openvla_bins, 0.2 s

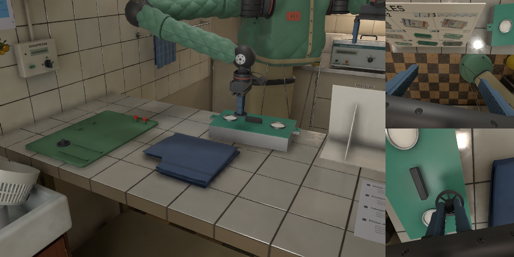R 190 -73 1333, 0 92 40, -42 36 -83, 17. L 628 -303 1175, 1 92 40, -74 -26 62, 110. Base. Camera 589, 0 -92 -40

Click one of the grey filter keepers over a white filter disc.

173 133 128 128 128 128 1 128 128 128 128 128 128 255 128 128 128
